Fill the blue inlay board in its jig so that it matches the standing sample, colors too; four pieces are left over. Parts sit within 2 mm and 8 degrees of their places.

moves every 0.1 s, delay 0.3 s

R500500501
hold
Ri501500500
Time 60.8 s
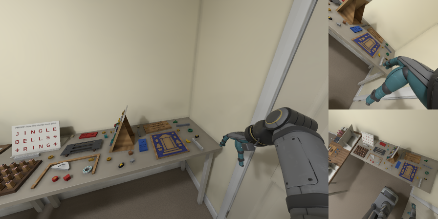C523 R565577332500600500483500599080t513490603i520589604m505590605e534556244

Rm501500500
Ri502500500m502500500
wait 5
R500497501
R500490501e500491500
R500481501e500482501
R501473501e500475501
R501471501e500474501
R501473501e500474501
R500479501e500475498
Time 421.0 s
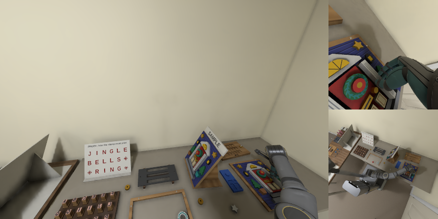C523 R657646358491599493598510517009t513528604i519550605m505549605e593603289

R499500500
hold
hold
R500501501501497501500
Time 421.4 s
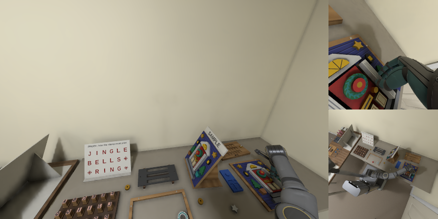C523 R657646358491599493598510517009t513528604i520550605m504549605e593603289

R501503502502495502500
R501505501501495503500
R500505501501497502500
R499504502501499501500e499498500
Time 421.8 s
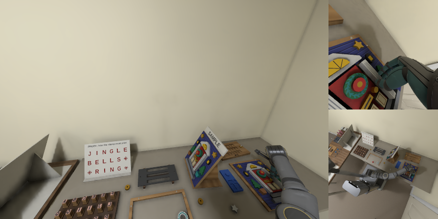C523 R657647358491599494598510520009t513528604i520550605m504549605e593603288

R499503502502500500500
R500502501503500500500
R500502500504500501500
R501502499t500517494e501498494
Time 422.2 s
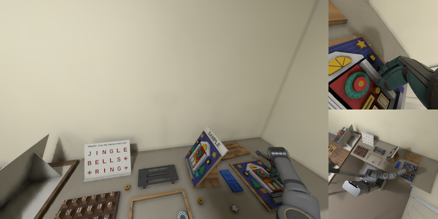C523 R657648359489599495597512522009t513528604i520550605m504549605e593603288

R501502500502500500500e500496497
R501502500501500498500
R500502499501500497500
R499503499500500497500
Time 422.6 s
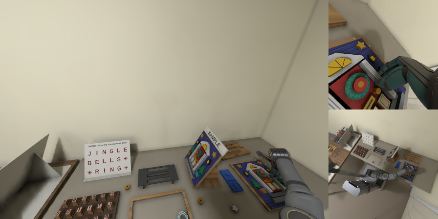C523 R658648359488599499597512523009t513528604i520550605m504549604e594603286

hold
R499503499
hold
hold
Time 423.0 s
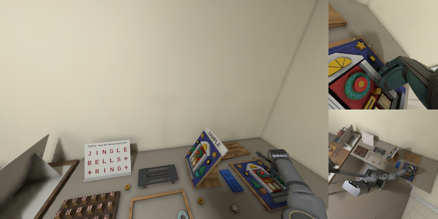C523 R658649359492600500597508523009t513528604i520550605m504548604e594601285

hold
R500500499
R500497499
R501494500499500501500
R501491500497500501500
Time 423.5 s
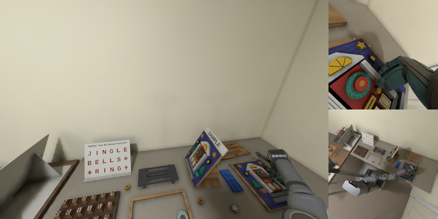C523 R657649359492600500597508523009t513528604i520549605m504548604e594600284

R499492501496500502500
R499494501495500502500
hold
hold
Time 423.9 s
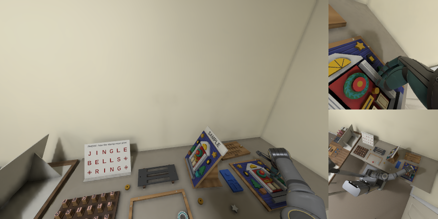C523 R658646359490599497597510523009t513528604i520549605m504549604e593600287

R499500500
hold
hold
R500501500500501502500
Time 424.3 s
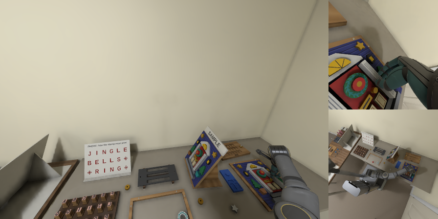C523 R657646359489599494597512522009t513528604i520549605m504549604e592601289

R501503500500502503500
R501505501500502503500t499517493m501493497
R500505501
R499504502501501501500
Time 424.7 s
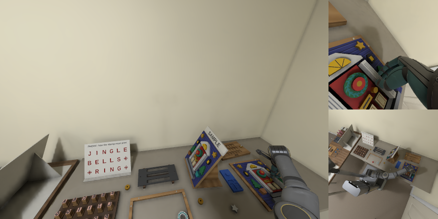C523 R657646359487599494597514521009t513528604i520549605m504549604e592601290

R499503502502500500500
R499502502503500500500
R500502501504500500500t502517494
R501502500
